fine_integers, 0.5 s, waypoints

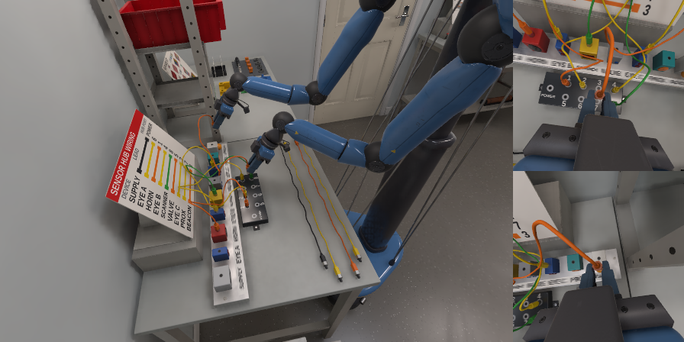R 668 -320 180, 57 0 -82, 3 -100 2, 16. L 553 -41 146, 58 2 -82, -2 -100 -3, 16. Base. Camera 598 640 814, -7 -70 -71, -98 17 -7
66835,-32043,17989,29831,542,9367,1570,55311,-4094,14644,-29719,373,-9431,1576,0,0,0

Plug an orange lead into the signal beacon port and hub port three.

67325,-31840,12137,29962,31,9511,0,55794,-4425,7567,-29921,-62,-9507,0,10,4,-1
